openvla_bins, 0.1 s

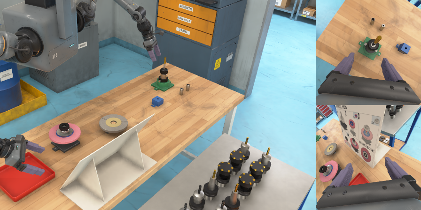R -443 210 1281, 68 40 61, 22 68 -70, 94. L -10 -307 2158, 36 85 38, -32 50 -81, 80. Base. Camera 1118, 8 -83 -55

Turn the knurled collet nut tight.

128 128 128 128 128 128 255 125 122 127 129 118 123 218 128 128 128
